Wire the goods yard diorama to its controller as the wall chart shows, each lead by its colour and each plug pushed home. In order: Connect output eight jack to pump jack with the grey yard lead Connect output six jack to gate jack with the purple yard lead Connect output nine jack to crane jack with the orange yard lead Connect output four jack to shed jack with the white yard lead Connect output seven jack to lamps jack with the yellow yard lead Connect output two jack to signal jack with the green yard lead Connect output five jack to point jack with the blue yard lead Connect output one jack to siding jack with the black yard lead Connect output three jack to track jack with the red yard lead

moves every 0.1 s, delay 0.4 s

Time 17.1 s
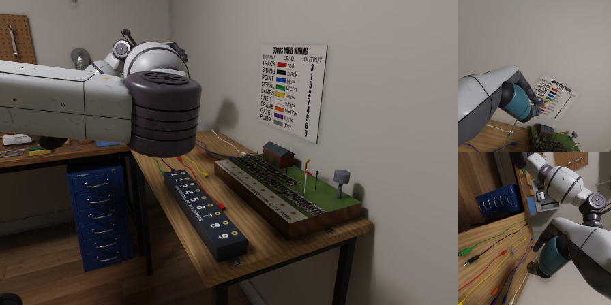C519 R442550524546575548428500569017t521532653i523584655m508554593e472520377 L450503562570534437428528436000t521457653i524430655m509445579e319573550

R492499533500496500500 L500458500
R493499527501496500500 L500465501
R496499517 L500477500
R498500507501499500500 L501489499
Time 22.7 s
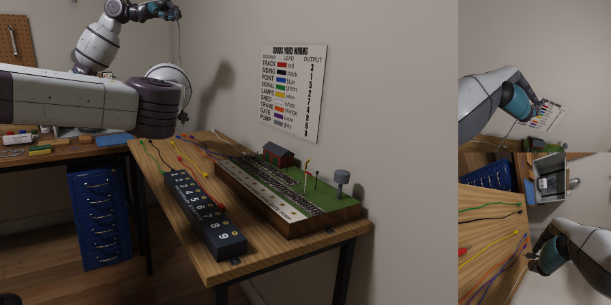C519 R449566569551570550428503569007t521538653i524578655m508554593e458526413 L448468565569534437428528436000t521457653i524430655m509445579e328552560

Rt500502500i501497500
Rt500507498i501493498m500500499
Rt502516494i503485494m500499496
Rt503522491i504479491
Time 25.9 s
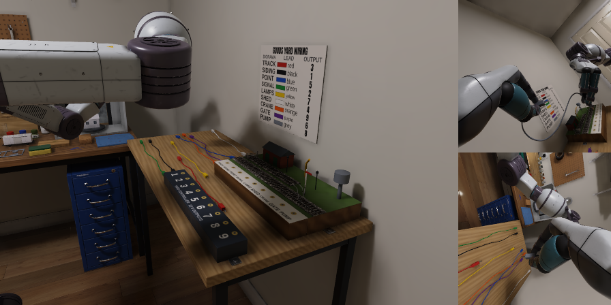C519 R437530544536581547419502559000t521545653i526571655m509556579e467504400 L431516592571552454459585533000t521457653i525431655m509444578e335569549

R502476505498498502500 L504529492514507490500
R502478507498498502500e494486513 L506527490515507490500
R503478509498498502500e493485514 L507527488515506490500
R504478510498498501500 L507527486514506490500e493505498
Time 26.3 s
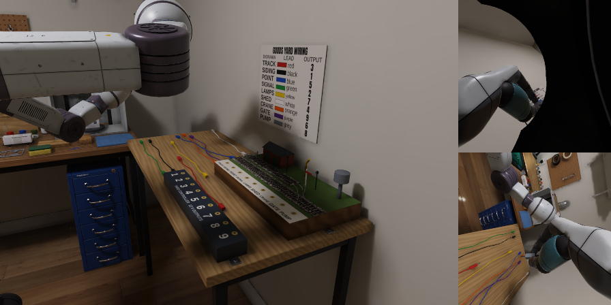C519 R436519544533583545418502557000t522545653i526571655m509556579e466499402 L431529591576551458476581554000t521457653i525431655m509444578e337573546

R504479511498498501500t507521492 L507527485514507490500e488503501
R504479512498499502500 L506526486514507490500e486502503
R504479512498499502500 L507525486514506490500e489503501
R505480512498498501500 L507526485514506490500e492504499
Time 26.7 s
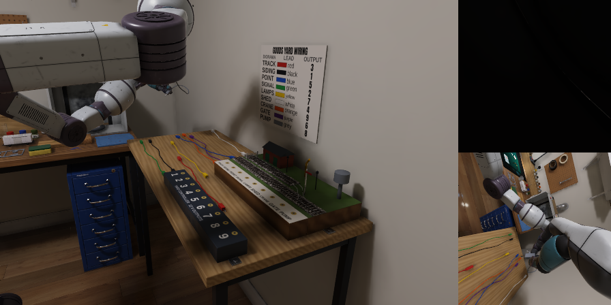C519 R437510547529585543416501554000t522545653i526571655m509556579e463493408 L434541586580547462493569572000t521457653i525431655m509444578e337576544

R505480512498498501500e488480515 L508525485514506490500e490502500
R504479511498498502500e487473513 L508526485514506490500e492502500
R504479511e487471512 L507525485514506490500e491502500
R504480511499499501500e485472513 L507524485514506490500e490501501
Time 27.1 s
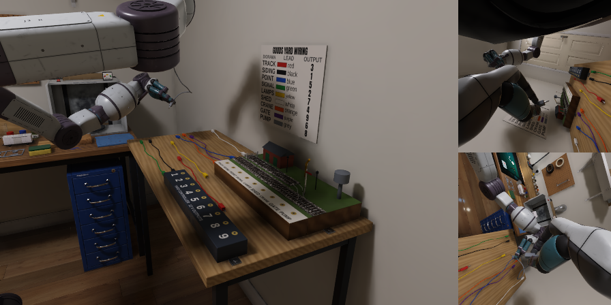C519 R439501552526588541415501552000t524545653i526571655m509556579e458488416 L437552580583543464510552585000t521457653i525431655m509444578e333577544

R505482510499499501500e485475512 L506522488512506491500t503484495i502516494e493501501
R502489507e490484509 L504514493507504495500t501494498i501506498
Lt500501500i500499500
R501500500500500500500 L500500499501500500500
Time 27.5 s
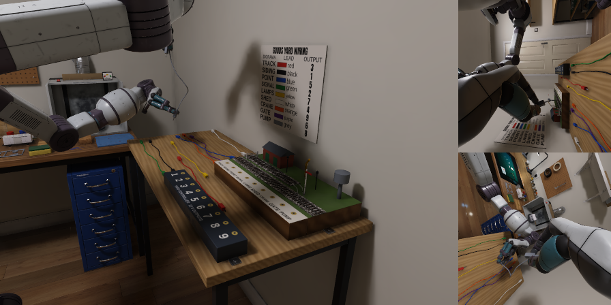C519 R441493557522589539413500550000t524545653i526571655m509556579e452477421 L441563574586537465524530592000t521457653i525431655m509444578e328578544

L500498500t500501500
Li500500499
R499500500 Lt501503500i500498500
Lt501507500i499491499m500502503
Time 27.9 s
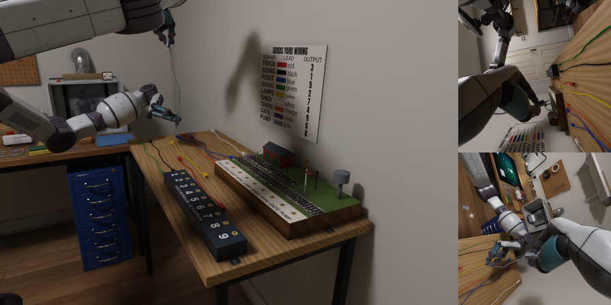C519 R441489560521590538413500549000t524545653i526571655m509556579e450473423 L442568571587535464530520593001t521458653i524429655m509444578e328579544

Rt504521493 Lt500512500i498485499m500500505
Lt500509500i498488499m500501510
Lt500504500i499494500
Lm500499505
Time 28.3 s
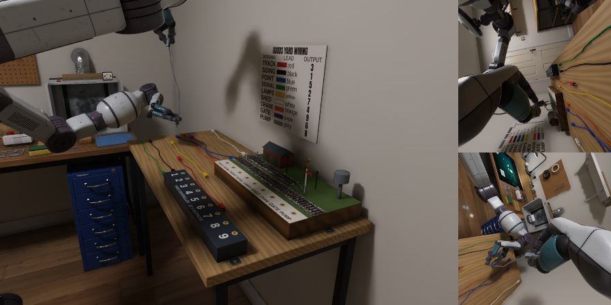C519 R441489559521590538413500549000t524545653i526571655m509556579e450473423 L442567571587535465530520593004t521460653i524428655m509444579e328579544

L499500500500500501500t500498501i500501501m500500503
L493498503504501505500m500500503
L487495505508501509500t500499500m500500503e490482512
L485490506510502511500m500500502e485472519
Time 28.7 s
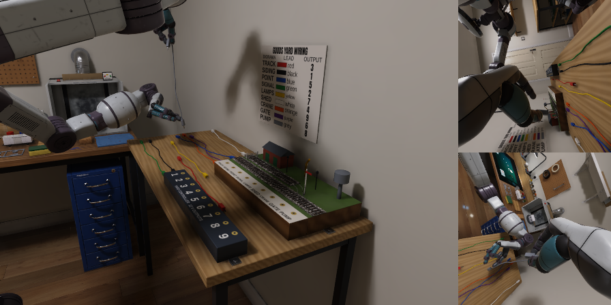C519 R442489559521590538413500549000t524545653i526571655m509556579e450473423 L442567571587535465530520593019t521470653i523415654m509446588e328579544

L487488504511503513500m500500502e484465525
L490486502512503515500e487462527
L494481502512503514500e492460525
L496479500512503514500e498459522
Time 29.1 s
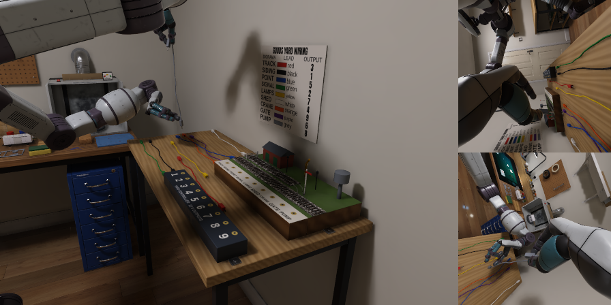C519 R442489559521590538413500549000t524545653i526571655m509556579e450472423 L438566573583545467529516594017t522468653i523415655m509445591e324572549

L497481499511502513500e501463518
L498487499507501508500e502476511
L499496500503501503500
hold
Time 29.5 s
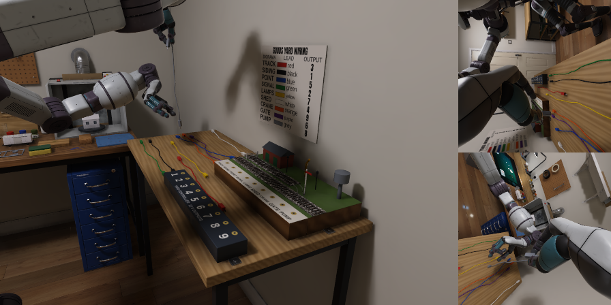C519 R442489559521590538413500549000t524545653i526571655m509556579e450472423 L434560574570566473531505595017t522468653i523416655m509446593e320556559

hold
hold
hold
hold
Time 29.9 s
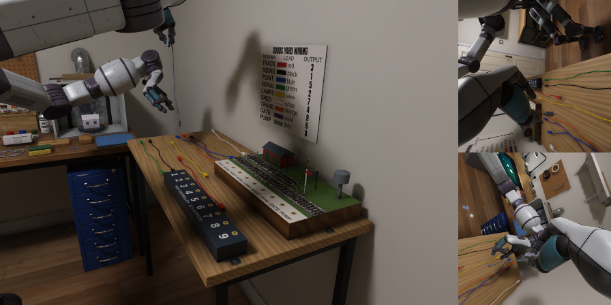C519 R441489559521590538413500549000t524545653i526571655m509556579e450472423 L433557574563575478533500595017t521468653i523416655m509445593e321550562

R500499500
hold
R501500500
hold
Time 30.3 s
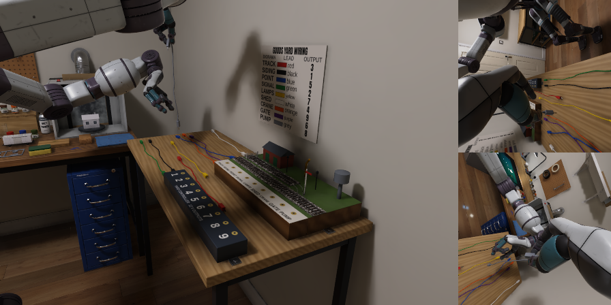C519 R442489559521590538413500549000t524545653i526571655m509556579e450472423 L433557574563575478533500595017t521468653i523416655m509445593e321550562

Rt503521492
hold
hold
hold
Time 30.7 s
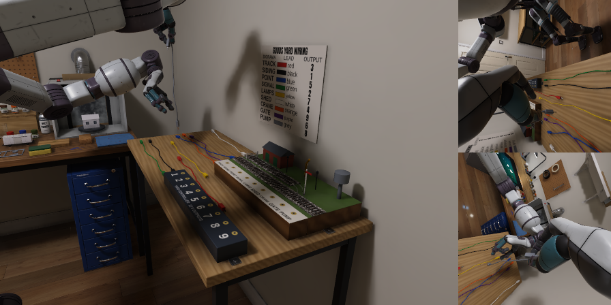C519 R442489559521590538413500549000t524545653i526571655m509556579e450472423 L433557574563575478533500595017t521468653i523416655m509445593e321550562

hold
hold
hold
hold
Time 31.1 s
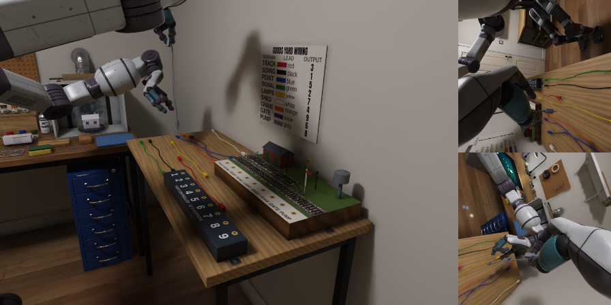C519 R442489559521590538413500549000t524545653i526571655m509556579e450472423 L433557574563575478533500595017t521468653i523416655m509445593e321550562

hold
hold
hold
hold
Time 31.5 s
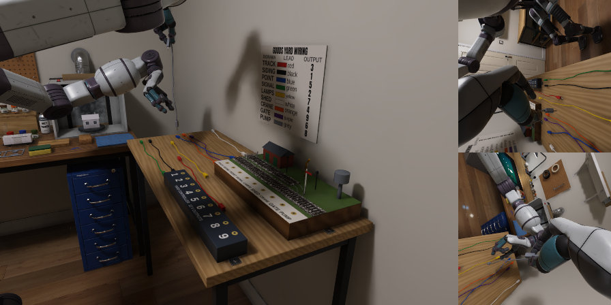C519 R442489559521590538413500549000t524545653i526571655m509556579e450472423 L433557574563575478533500595017t521468653i523416655m509445593e321550562

hold
hold
L501512500503500498500
L503523499506500496500
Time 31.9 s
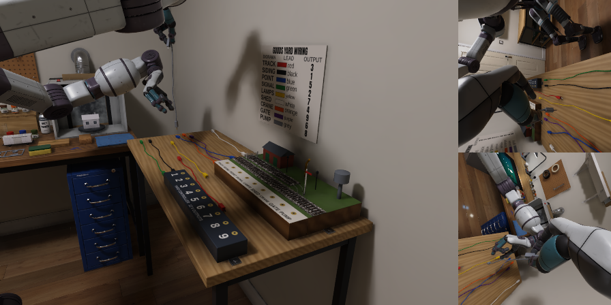C519 R442489559521590538413500549000t524545653i526571655m509556579e450472423 L433557574563575478533500595017t521468653i523416655m509445593e321550562

L505527498507500495500
L508522497507500495500
L511516496505500496500
L513508495
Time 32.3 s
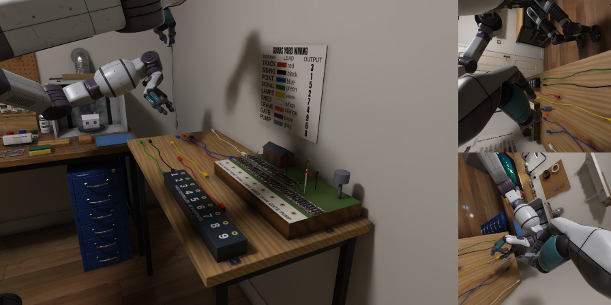C519 R442489559521590538413500549000t524545653i526571655m509556579e450472423 L434562574565574481533495594017t521468653i523416655m509445593e319552561

L513504495501500499500
R500500500 L511503496
L507502498
hold
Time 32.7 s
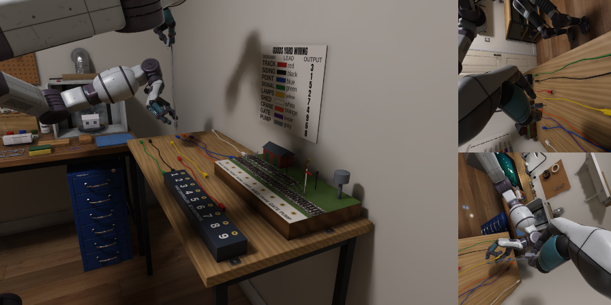C519 R442489559521590538413500549000t523545653i526571655m509556579e450472423 L438568573568572486532487594017t521468653i523416655m509445593e319555560

L499499500
hold
hold
hold
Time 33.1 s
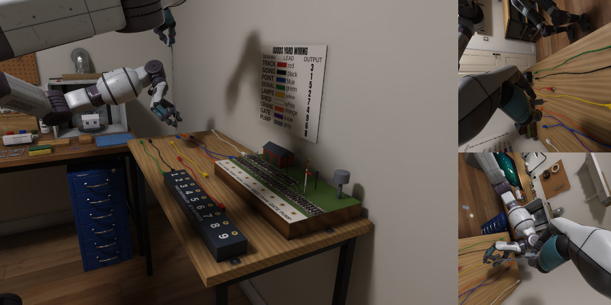C519 R442489559521590538413500549000t523545653i526571655m509556579e450472423 L442569572569571487532486594017t521468653i523416655m509445593e321556559

L499500500t500499500i500503500
L498500499t500496500i501506500
L498500499i501506500
Lt500496500i501506500
Lt500496500i501506500
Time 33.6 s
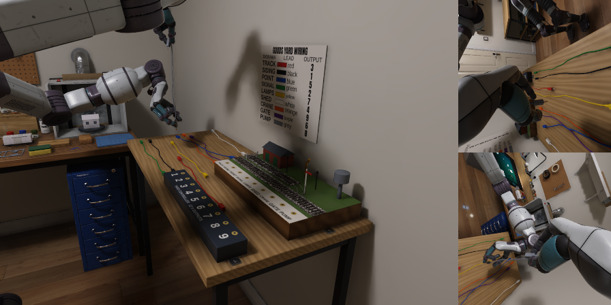C519 R442489559521590538413500549000t523545653i526571655m509556579e450472423 L441569572569571487532486594017t521468653i523416655m509445593e321556559

Li501506500
Lt500497500i501506500
Lt499496500i500506500
Li500506500
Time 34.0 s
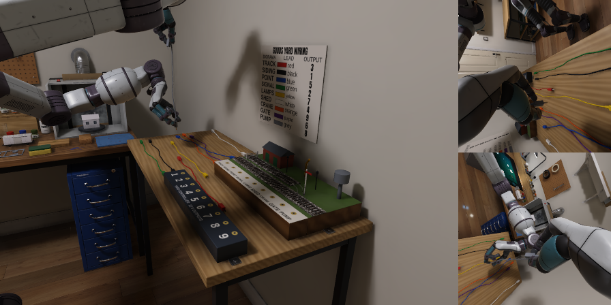C519 R442489559521590538413500549000t523545653i526571655m509556579e450472423 L441569571569571487532486594009t522464653i524423655m509445593e320556559

Lt500496500i501506500
Lt501497499i501505498
Lt502488497i502513495m500500497
Lt502480493i503520491m500501496
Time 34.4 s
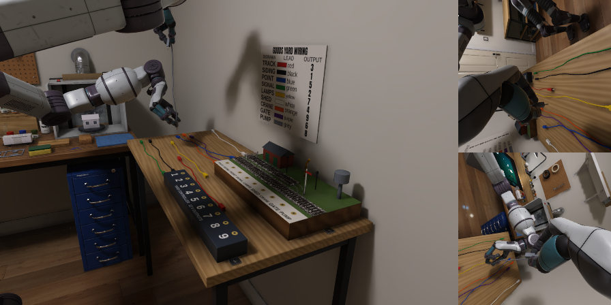C519 R442489559521590538413500549000t523545653i526571655m509556579e450472423 L441569571569571487532486594002t521460653i524430656m509445593e320556559

Lt503478492i504521491
Lt503477492i504521491m500500496
Lm500500496
Li502522491m500500496
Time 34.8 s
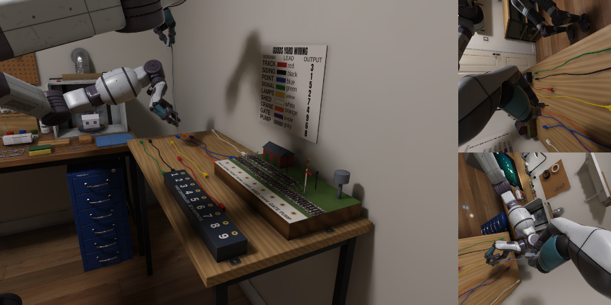C519 R442489559521590538413500549000t523545653i526571655m509556579e450472423 L441569571569571487532486594000t521459653i525433655m509446590e320556559

Lm500500496
hold
Lt508482494i491518491m500500496
Lt508485495i490514493m500500496
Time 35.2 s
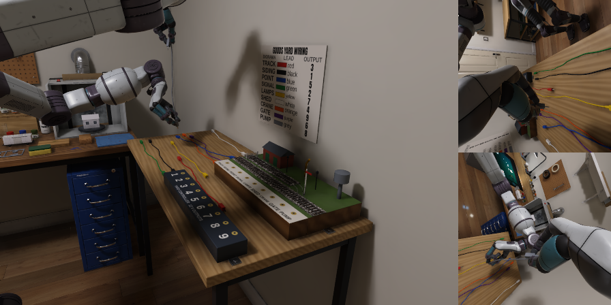C519 R442489559521590538413500549000t524545653i526571655m509556579e450472423 L441569571569571487532486594000t520457652i530433655m509446586e320556559

hold
Lt513482495i501521491m500499498
hold
hold
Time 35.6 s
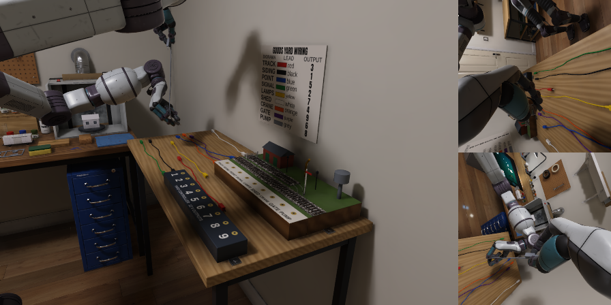C519 R442489559521590538413500549000t524545653i526571655m509556579e450472423 L441569571569571487532486594000t511454650i528435655m509446581e320556559

hold
hold
hold
Lt507488498i502511496
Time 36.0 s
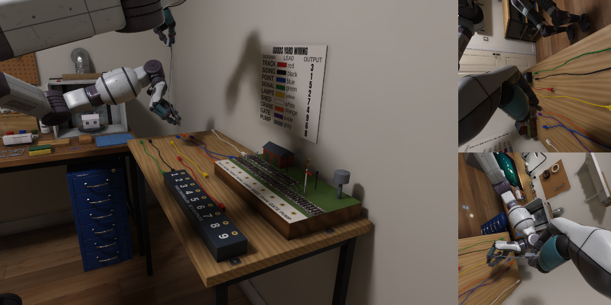C519 R442489559521590538413500549000t523545653i526571655m509556579e450472423 L441569571569571487532486594000t510456651i525435654m509445579e320556559

Lt501499500i500501500
Lt500501500i500499500
hold
Lt501501499i500500499
Li500499500
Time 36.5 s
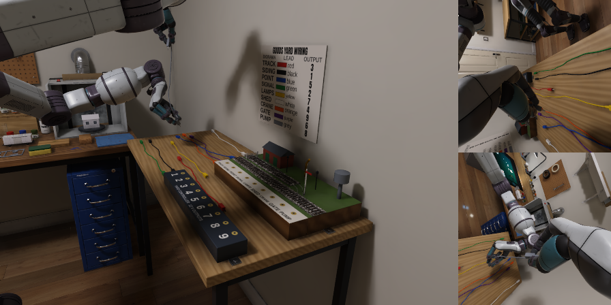C519 R442489559521590538413500549000t523545653i526571655m509556579e450472423 L441569571569571487532486594000t510457652i525434655m509445579e320556559

Lt501504500i499496500
Lt506508501i498487499m500501506
Lt510512502i498483499m500499506
Li498486500m500501506
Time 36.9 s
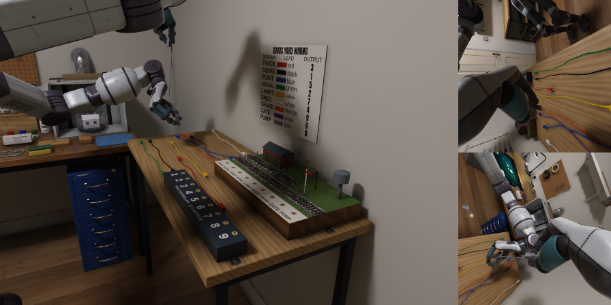C519 R442489559521590538413500549000t523545653i526571655m509556579e450472423 L441569571569571487532486594000t510459651i525433655m509445579e320556559

Lt505504501i499493501m500503505
Lt502500501m500502506
Lt501498500
Lt501498500
